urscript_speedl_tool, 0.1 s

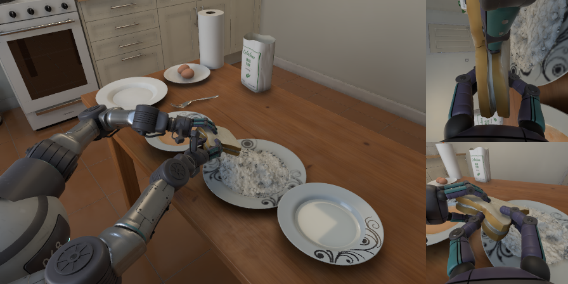R -11 439 578, 49 16 86, 87 -5 -48, 24, tips 0 -22 97, 8 9 96, -8 17 98. L -11 451 635, 96 28 1, -28 96 3, 11, tips 0 12 95, 8 -10 96, -8 -10 96. Camera 559, -1 60 80, 100 2 0

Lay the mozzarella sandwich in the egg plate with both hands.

speedl(in_tool([0.000, 0.000, 0.000, 0.00, 0.00, 0.00]), a=5) # right
rq_move(137) # right
set_thumb([0.000, -0.070, 0.000]) # right
set_index([0.000, 0.100, 0.000]) # right
set_middle([0.000, 0.100, 0.000]) # right
speedl(in_tool([0.000, 0.000, 0.000, 0.00, 0.00, 0.00]), a=5) # left
rq_move(254) # left
set_thumb([0.000, 0.000, 0.000]) # left
set_index([0.000, 0.000, 0.000]) # left
set_middle([0.000, 0.000, 0.000]) # left
